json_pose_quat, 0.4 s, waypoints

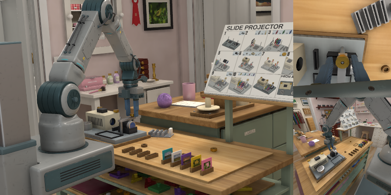R 572 163 117, 0 0 -100, 4 -100 0, 35. Base. Camera -792 -1128 505, 74 65 -17, 65 -76 -5
{"arm": {"position": [0.572, 0.163, 0.117], "rotation": [0.000, 1.000, 0.019, 0.001], "gripper": 0.035}, "base": [0.000, 0.000, 0.000]}

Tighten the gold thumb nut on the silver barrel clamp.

{"arm": {"position": [0.571, 0.163, 0.118], "rotation": [0.001, 0.869, 0.495, -0.002]}}
